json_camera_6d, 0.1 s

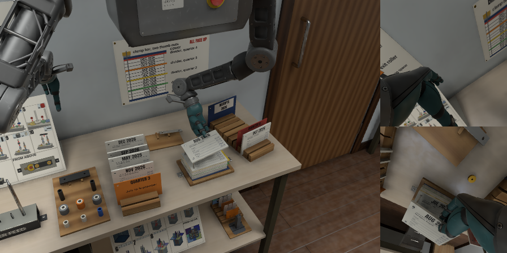R 56 37 1254, 41 62 -67, 13 69 71, 0, tips 15 39 124, 23 54 126, 7 54 125, -11 43 56. L -463 -95 1135, 0 79 61, 39 56 -73, 96, tips 15 12 123, 21 -106 124, 4 -106 125, -13 -107 122. Base. Camera 915, 0 -79 -61
{"right": {"position": [0.056, 0.037, 1.254], "rotation": [-0.901, 0.383, -0.204, 0.130, 0.687, 0.714], "gripper": 0.000, "thumb": [0.015, 0.039, 0.124], "index": [0.023, 0.054, 0.126], "middle": [0.007, 0.054, 0.125], "ring": [-0.011, 0.043, 0.056]}, "left": {"position": [-0.463, -0.095, 1.135], "rotation": [0.920, -0.240, 0.309, 0.391, 0.564, -0.727], "gripper": 0.096, "thumb": [0.015, 0.012, 0.123], "index": [0.021, -0.106, 0.124], "middle": [0.004, -0.106, 0.125], "ring": [-0.013, -0.107, 0.122]}, "base": [0.000, 0.000, 0.000]}

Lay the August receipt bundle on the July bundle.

{"right": {"position": [0.055, 0.038, 1.254], "rotation": [-0.901, 0.383, -0.205, 0.130, 0.687, 0.715], "gripper": 0.000, "thumb": [0.017, 0.058, 0.116], "index": [0.021, 0.043, 0.121], "middle": [0.005, 0.044, 0.120], "ring": [-0.011, 0.043, 0.056]}, "left": {"position": [-0.463, -0.095, 1.135], "rotation": [0.920, -0.240, 0.309, 0.391, 0.564, -0.728], "gripper": 0.096, "thumb": [0.015, 0.012, 0.123], "index": [0.021, -0.106, 0.124], "middle": [0.004, -0.106, 0.125], "ring": [-0.013, -0.107, 0.122]}, "base": [0.000, 0.000, 0.000]}
